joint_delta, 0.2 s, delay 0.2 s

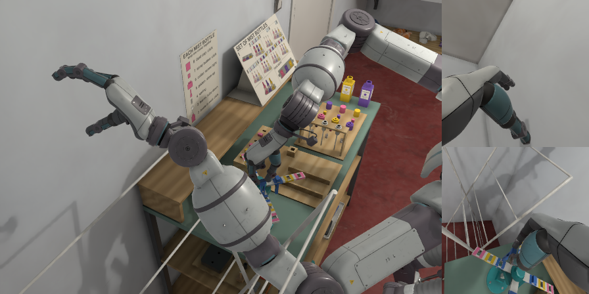R joints 135 5 -97 102 75 -59 60, 595 317 298, -2 -1 -100, 70 71 -2, 7, tips 22 38 153, 24 74 156, 9 56 78. L joints 84 56 -10 88 8 -29 33, 866 667 702, 91 37 -18, -20 0 -98, 119, tips 21 14 152, 30 -130 154, 6 -130 154. Torso joints 439. Camera 232 1080 1158, 42 -63 -65, -85 -53 -4

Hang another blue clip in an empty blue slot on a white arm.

R498507498517491499512493t502511497i501490497m500500500 Li500500500m500500500
